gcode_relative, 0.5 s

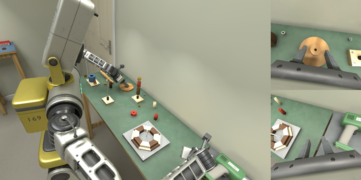R 546 -308 136, 38 49 -78, 79 -61 0, 36. L 447 442 49, 64 11 -76, 17 -99 0, 58. Base. Camera 134 -601 780, 29 75 -59, 95 -32 7

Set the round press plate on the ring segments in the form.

T1 G91 G1 X0.4 Y-2.4 Z-0.1 A0.2 B0.1 C-0.6 S35.7
T2 G91 G1 X1.0 Y0.4 Z-2.0
